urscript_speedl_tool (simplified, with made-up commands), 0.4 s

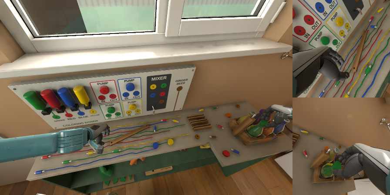R 596 466 316, 1 100 -1, 36 0 93, 35, tips 15 22 125, 21 72 125, 4 72 125. L -211 538 266, 0 100 0, -14 0 -99, 35, tips 15 -22 124, 21 -72 126, 4 -72 126. Base. Camera 640, 0 69 72, 100 0 0

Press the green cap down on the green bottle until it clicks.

right: speedl(in_tool([0.003, 0.003, 0.020, 0.00, 0.00, 0.00]), a=5)
right: rq_move(160)
right: set_thumb([0.000, 0.000, 0.000])
right: set_index([0.000, 0.000, 0.000])
right: set_middle([0.000, 0.000, 0.000])
left: speedl(in_tool([0.000, 0.000, 0.000, 0.00, 0.00, 0.00]), a=5)
left: rq_move(162)
left: set_thumb([0.000, 0.000, 0.000])
left: set_index([0.000, 0.000, 0.000])
left: set_middle([0.000, 0.000, 0.000])
set_base([0.000, 0.000, 0.000])
